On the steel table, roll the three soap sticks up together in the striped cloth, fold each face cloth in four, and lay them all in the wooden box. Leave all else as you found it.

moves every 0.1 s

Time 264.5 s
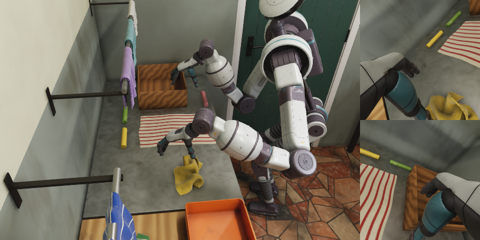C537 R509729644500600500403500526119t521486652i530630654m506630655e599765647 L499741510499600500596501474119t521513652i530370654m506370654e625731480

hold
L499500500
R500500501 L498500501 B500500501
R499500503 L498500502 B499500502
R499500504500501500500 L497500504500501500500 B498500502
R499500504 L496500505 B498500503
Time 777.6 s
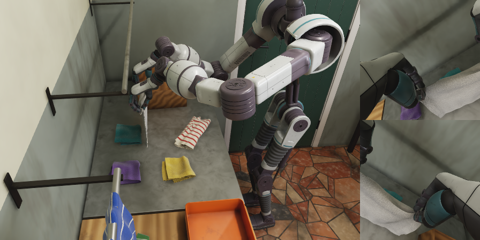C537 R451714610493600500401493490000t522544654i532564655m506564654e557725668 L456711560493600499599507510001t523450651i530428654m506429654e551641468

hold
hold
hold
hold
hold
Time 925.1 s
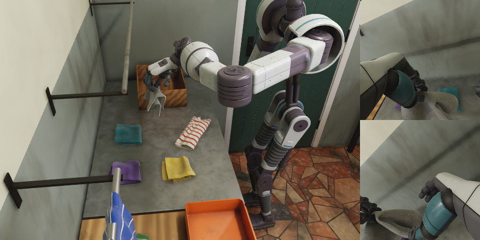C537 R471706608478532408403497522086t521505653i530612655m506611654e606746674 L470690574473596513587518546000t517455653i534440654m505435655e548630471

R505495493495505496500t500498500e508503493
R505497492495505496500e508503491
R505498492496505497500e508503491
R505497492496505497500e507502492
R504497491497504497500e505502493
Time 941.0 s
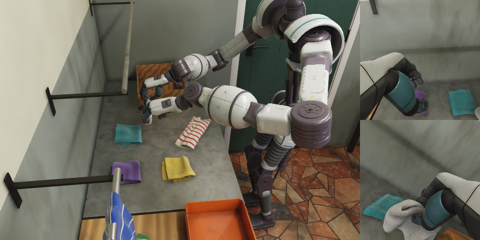C537 R458730599465594497406465493008t525539654i532567656m506567655e560718696 L474700525468585542592518534040t521473653i530412654m506412654e602643434

R497510504499498514500e518507513
R497511504499498514500e519508512
R498512504499499513500e520509509
R501512504499499512500e520510507
R506513505499499511500e522510508
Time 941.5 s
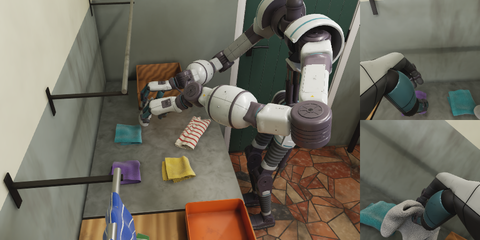C537 R457735601445583495417445492007t525540654i532568656m506567655e570722701 L474700525468585542592518534040t521473653i530412654m506412654e602642434

R512516507499500509500e525511508
R515516506499500507500e524510508
R516514505500500505500
R517514505
R517511504
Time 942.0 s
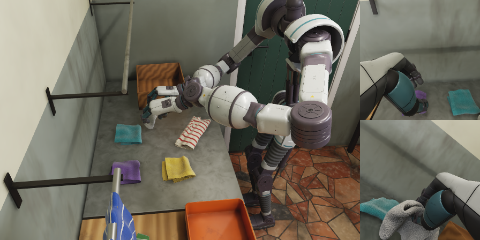C537 R465742604438578494422438493007t525540654i532568656m506567655e581727705 L474700525468585542592518534040t521473653i530412654m506412654e602643434

R518510503
R518509502
R518509502e513502507
R518510502e513501507
R518511502e513502506
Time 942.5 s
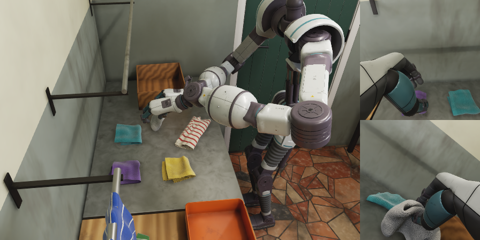C537 R474747605438578494422438492007t525540654i532568656m506567655e589728708 L474699525468585542592518534040t521473653i530412654m506412654e602643434

R517511502500500499500
R516512502
R515510501500500499500
R516512501500500498500
R516513501501500498500
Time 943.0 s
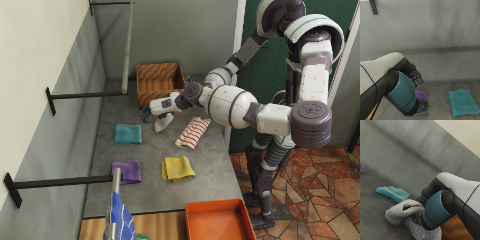C537 R483753606440580494420440493007t525540654i532568656m506567655e595730710 L474700525468585542592518534040t521473653i530412654m506412654e602643434

R516513502501500498500
R516514502500500498500e509500505
R515513501500500498500
R514513501
R513513501500499498500
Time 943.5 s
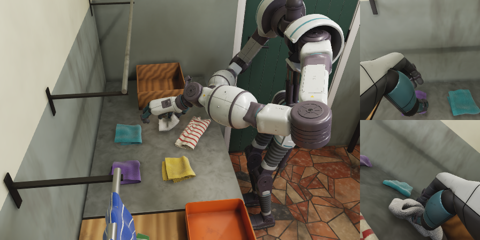C537 R491760607443582495418443492007t525540654i532568656m506567655e601731712 L474700525468585542592518534040t521473653i530412654m506412654e602643434

R512512501
R511511501500500499500
R511511501
R508508501
R506507501501500499500
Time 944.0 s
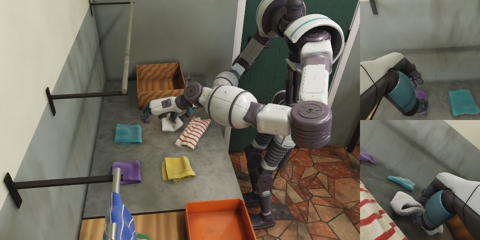C537 R496765607444583495418444492008t525539654i532568656m506567655e606731713 L474700525468585542592518534040t521473653i530412654m506412654e602643434

hold
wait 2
R500501500t499526491i497482493m501491496
R501501500t498515495i497494497m500501498
R502501500t497497499i498512499m500516500
R502501500t497488499i499520499m500523500
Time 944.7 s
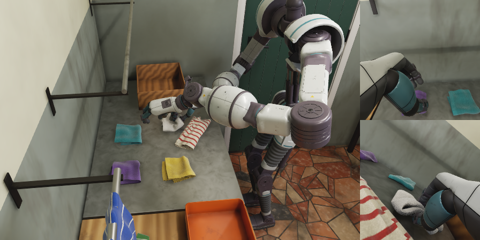C537 R497766607445583495417444492013t524538653i530572656m506572654e606732713 L474700525468585542592518534040t521473653i530412654m506412654e602643434

R502500501500500499500t497486500i500520499m500519500
R502499501t498488500i500514499m500514499
R503499500500500499500t499494500i500504500m500504500
R504499500500500498500t499495500m500499500
R504499500
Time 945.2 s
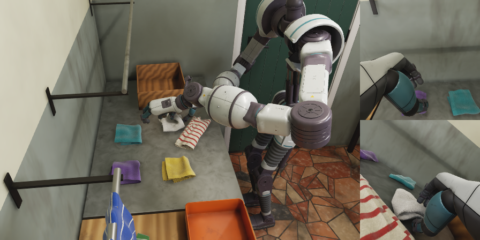C537 R499766607446584495416446492045t521526653i530591655m506592654e607731714 L474700525468585542592518534040t521473653i530412654m506412654e602643434

R503499501500500499500i500499500e497497503
R503499501500500498500
R502497501500500497500
R503496500500500496500t501501500
R503493500501500496500t501503500i500497500
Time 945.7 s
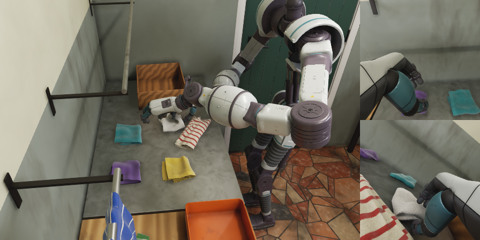C537 R501765608450587495414450492047t521523653i530590655m506591654e605730715 L474700525468585542592518534040t521473653i530412654m506412654e602643434

R503492501501500495500t501507499i500495499m500498499
R503491501500500494500t501509499i500494499m500497500
R504490502500500494500t500499500i500503500m500500501
R506488504500499494500
R508486506500498494500m500502500
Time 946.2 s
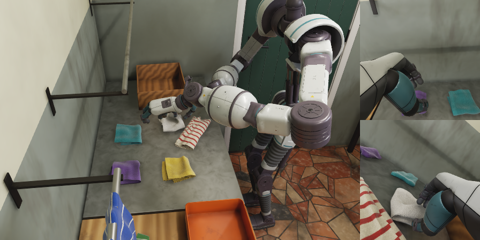C537 R503760609459591496409459491042t522527653i530589654m506589655e603728717 L474700525468585542592518534040t521473653i530412654m506412654e602643434

R510483507500498493500i500501500
R511482508500497493500
R512482510500497493500e491483519
R512484511499497493500e492482520
R511485512499496493500
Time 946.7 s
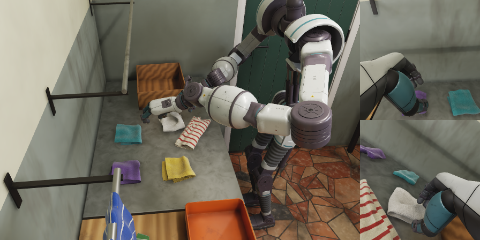C537 R510751613470595493406469487044t521526653i530590654m506591654e599721725 L474699525468585542592518534040t521473653i530412654m506412654e602643434

R513487513499496493500
R514487513498496493500
R516489515498496493500
R516490516499496494500
R516490516499496494500
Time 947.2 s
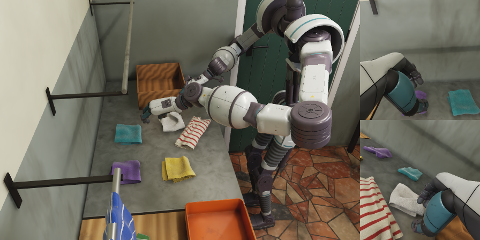C537 R518744619482598489404480480044t521525653i530590654m506591654e600711737 L474700525468585543592518534040t521473653i530412654m506412654e602643434

R500500501500500500500
hold
R500500500
hold
hold
hold
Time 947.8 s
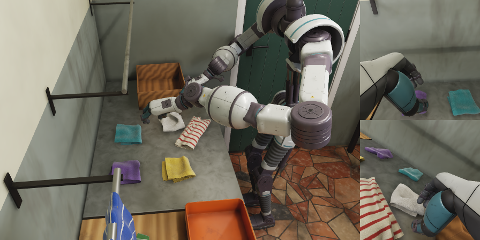C537 R518745620482598489404480480044t521525653i530590654m506591654e600711737 L474700525468585542592518534040t521473653i530412654m506412654e602643434

Re507508495
Re517517489
Re523523483
Re525524481
Re526525478
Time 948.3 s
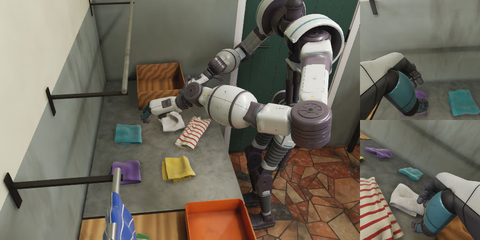C537 R518744620482598488404480480044t521525653i530590654m506591654e608719731 L474700525468585542592518534040t521473653i530412654m506412654e602643434

Re526525476
Re526524474
Re526524472
Re526523470
R501501500e526521469
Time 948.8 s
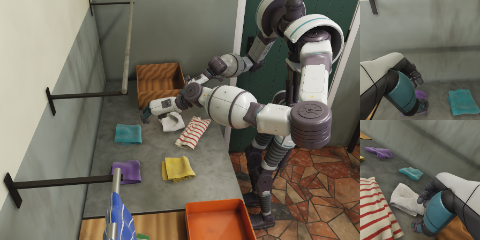C537 R518745620482598488404480480044t521525653i530590654m506591654e622731717 L474700525468585542592518534040t521473653i530412654m506412654e602643434

Re517514478 L500499500
hold
hold
hold
hold
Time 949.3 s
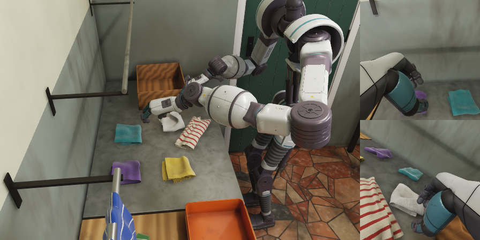C537 R518745620482598489404480480044t521525653i530590654m506591654e626735712 L474699526468585542592518534040t521473653i530412654m506412654e602643434

Li500499500m500499500
L500501502499503500500t500502500i500498500m500498500
L499503505498506500500
L498504508497508500500
L498505510497510499500
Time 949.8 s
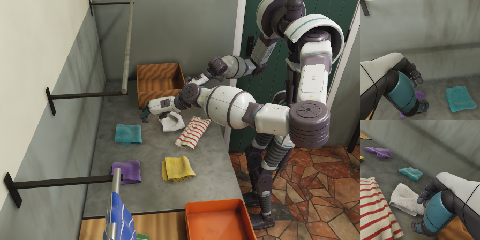C537 R518745620482598489404480480044t521525653i530590654m506591654e626735712 L474701528472586542595519524044t521474653i530410655m506410654e601642435

L497505511496512499500
L497506513495513500500
L498507515495514500500
L498507516495516499500e484490506
L498508517494517499500e482487507
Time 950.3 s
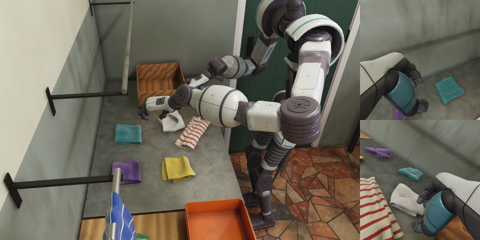C537 R518744620482598489404480480044t521525653i530590654m506591654e626735712 L473705535484590540598519497044t521474653i530410655m506410654e594640437

L496508517494517500500e480488508
L497510519495518500500e478489509
L497509519495518500500
L497508520494519501500
L497509521495519501500
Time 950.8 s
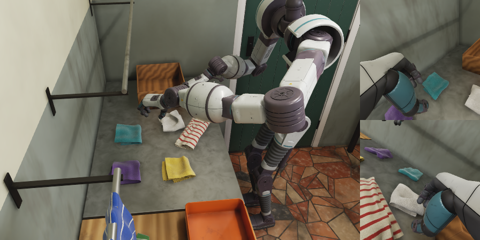C537 R518744620482598489404480480044t521525653i530590654m506591654e626735712 L472710545495594533591518463044t521474653i530410655m506410654e583634442

L498510521495519501500
L498510520496519501500
L498511520497518501500
L498511520498518501500
L499510519498518502500e484516513
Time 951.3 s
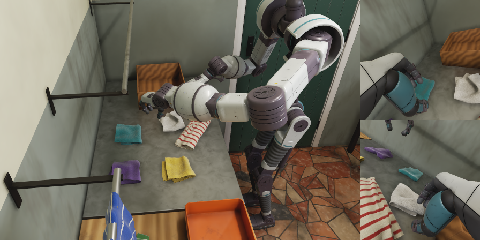C537 R518745620482598489404480480044t521525653i530590654m506591654e626735712 L472716555503596527573516434044t521474653i530410655m506410654e571637449

L499509519500517503500e486518513
L500509519501516504500
L501512519501517504500
L501511520500518504500
L500510520500518504500
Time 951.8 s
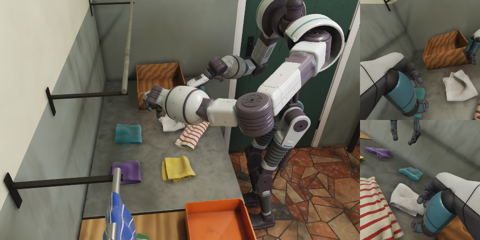C537 R518745620482598489404480480044t521525653i530590654m506591654e626735712 L472721566505596526548521415044t521474653i530410655m506410654e564648456

L500510521501518505500
L502512521501518505500e485518518
L503511522501518505500e484515520
L502510522500519505500e483515521
L503511522500519505500e483516523
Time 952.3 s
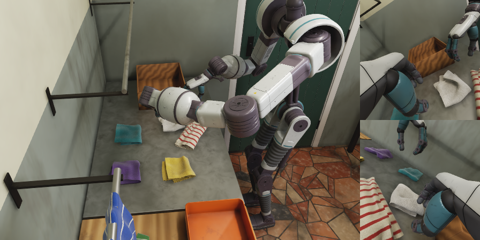C537 R518745620482598489404480480044t521525653i530590654m506591654e626735712 L473726577505597526514525404044t521474653i530410655m506410654e556658466

L504513523501518504500e484515523
L503510522501517504500e484512524
L504512522501517504500e484511525
L505512522500517503500
L505511521500516503500
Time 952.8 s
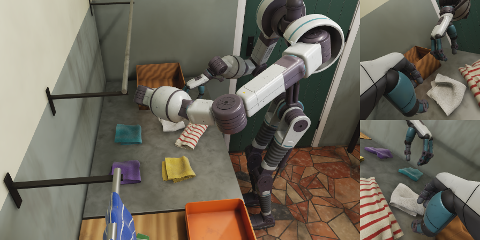C537 R518744620482598489404480480044t521525653i530590654m506591654e626735712 L475732589506597525482526405044t521474653i530410655m506410654e548665479

L505512520500515502500
L507514520500514501500
L509514521500514500500
L512515522501514499500
L515516523501514499500e489508527
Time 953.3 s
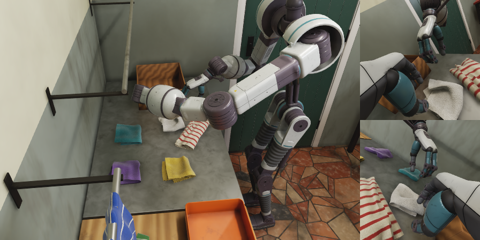C537 R518745620482598489404480480044t521525653i530590654m506591654e626735712 L480740600512596525457528414044t521474653i530410655m506410654e541671493

L517517523501514499500e490508525
L518515521502513499500e492509523
L518516519502511498500
L514511515501509499500
L511508511501506500500
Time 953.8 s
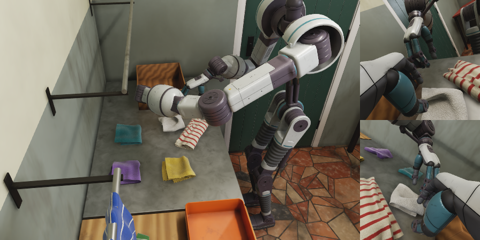C537 R518744620482598489404480480044t521525653i530590654m506591654e626735712 L489747609519595524441530425044t521474653i530410655m506410654e538676505

L507505506501503500500
hold
hold
hold
L500503501
L501507502
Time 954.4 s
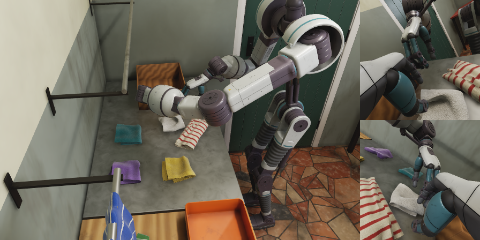C537 R518745620482598489404480480044t521525653i530590654m506591654e626735712 L490748610519595524440531426044t521474653i530410655m506410654e538677506

L502510503
L502511503
L502513503
L503515504e500504507
L503516504e500504507
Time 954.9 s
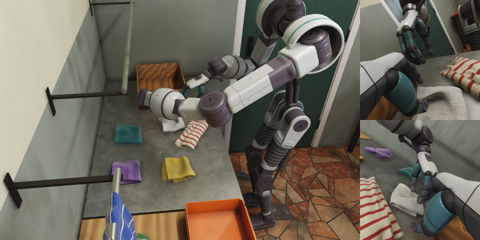C537 R518745620482598489404480480044t521525653i530590654m506591654e626735712 L491755612519595524440531426044t521474653i530410655m506410654e538680509

L502514505e500506507
L503515504
L502512503499500500500
L501508502
L502507502500500500500
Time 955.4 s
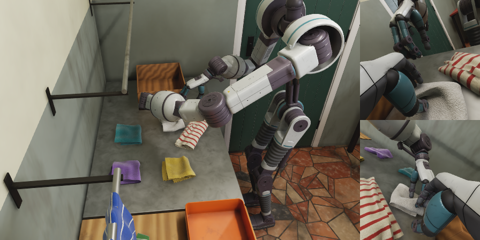C537 R518744620482598489404480480044t521525653i530590654m506591654e626735712 L492761614519595524440531426044t521474653i530410655m506410654e539683512

L502505501
hold
hold
hold
Lt500498500i500501500m500501500
Lt500495500i500505500m500505500
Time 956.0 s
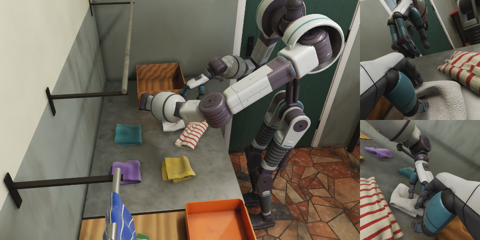C537 R518745620482598489404480480044t521525653i530590654m506591654e626735712 L493762614519595524440531426044t521474653i530410655m506410654e539684512

hold
Lt500496500i500505500m500505500
Lt500497500i500505500m500505500
Lt500497500i500505500m500505500
Lt500497500i500505500m500505500
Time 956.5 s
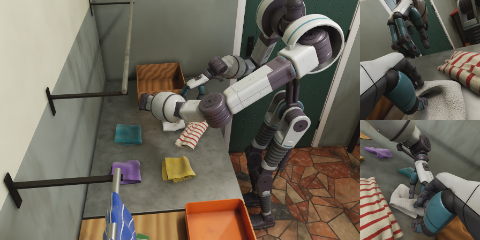C537 R518745620482598489404480480044t521525653i530590654m506591654e626735712 L493762614519595524440531426029t521468653i530418655m506418654e539684512

Lt500496500i500505500m500505500
Lt500496500i500505500m500505500
Lt500496500i500505500m500505500
Lt500496500i500505500m500505500
Lt500496500i500505500m500505500
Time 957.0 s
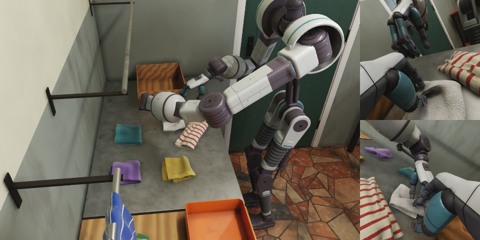C537 R518745620482598489404480480044t521525653i530590654m506591654e626735712 L493762614519595524440531426016t522463653i530426655m506426654e539684512

Lt500496500i500505500m500505500
Lt500496500i500505500m500505500
Lt500496500i500506500m500505500
Lt500495500i500506500m500506500
Lt499495500i500507499m500506499
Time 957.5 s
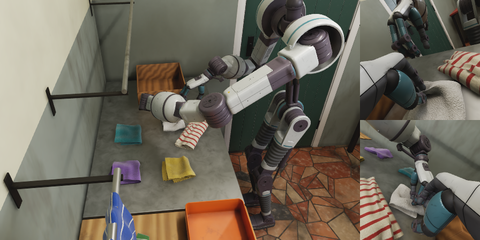C537 R518745620482598489404480480044t521525653i530590654m506591654e626735712 L493762614519595524440531426005t522458654i530433655m506433655e539684512

Lt499494500i500506499m500507499
Lt500497499i500504499m500502499
Lt501487497i499510497m501505498
Lt502478493i498516494m501508496
Lt503472490i498519492m501511495
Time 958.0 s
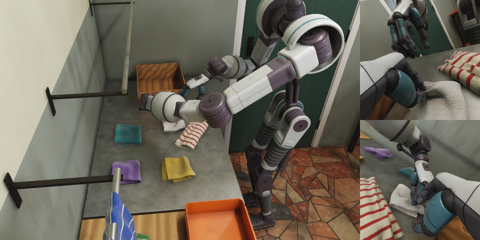C537 R518745620482598489404480480044t521525653i530590654m506591654e626735712 L493762614519595524440531426000t521457654i530436655m506437655e539684512

Lt503472490i499520492
hold
hold
hold
hold
hold
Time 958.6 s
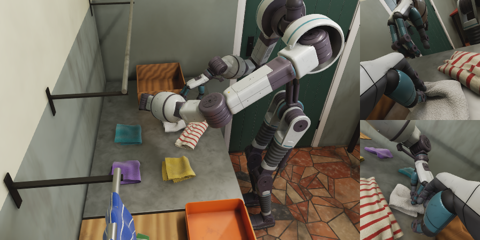C537 R518745620482598489404480480044t521525653i530590654m506591654e626735712 L493762614519595524440531426000t521457654i531437655m506438655e539684512

L500496499499498501500
L500490497498495501500
L500485494497493502500
L501483491497491502500e503485474
L501482491496489502500
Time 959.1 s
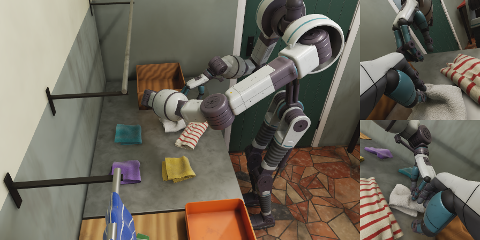C537 R518745620482598489404480480044t521525653i530590654m506591654e626735712 L493756611514597521448525418000t521457654i531437655m506438655e540680504

L500481491496488502500
L501484491497488502500
L500486490498487502500
L501488490498486501500
L501490490497486501500
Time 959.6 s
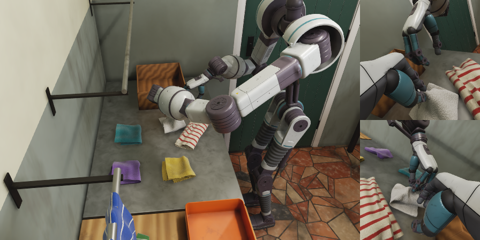C537 R518745620482598489404480480044t521525653i530590654m506591654e626735712 L493749606506598518469519407000t521457654i531437655m506438655e544672490

L501490489497485501500e508483476
L501490489497483500500e508481476
L501491489498482500500e509480477
L501491489498482500500
L501491488498482501500
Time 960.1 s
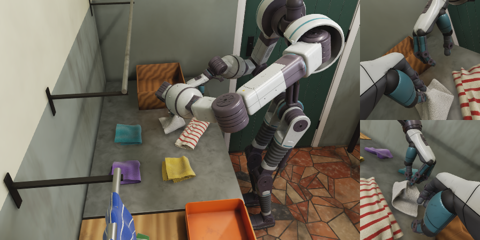C537 R518744620482598489404480480044t521525653i530590654m506591654e626735712 L493744600500599514500514401000t520457654i531437655m506438655e548662478

L502493488498481500500
L501494488498481500500
L501494488498481500500
L501495488498482500500
L502496488499482499500e506484489
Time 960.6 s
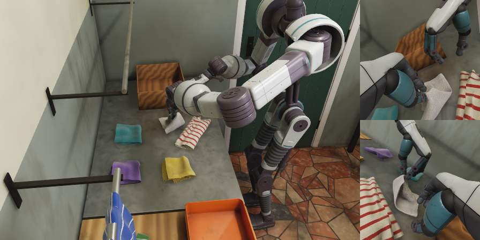C537 R518745620482598489404480480044t521525653i530590654m506591654e626735712 L494741594496599510533510406000t520457654i531438655m506438655e551650470

L502497487499482499500
L503498487499482500500
L503499487499482500500
L503498486499482499500
L503498485499481499500
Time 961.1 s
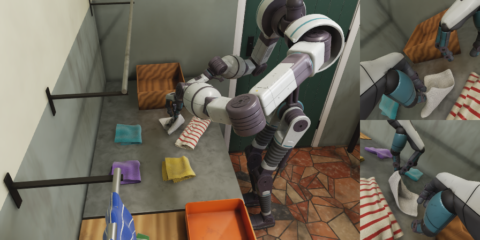C537 R518745620482598489404480480044t521525653i530590654m506591654e626735712 L495740587495600507562508422000t520457654i531438655m506438655e559654463

R500500500 L503499486499481500500
L503500486499482500500
L504499487499483500500
L504499487499483500500
L503500487499483500500e508510496
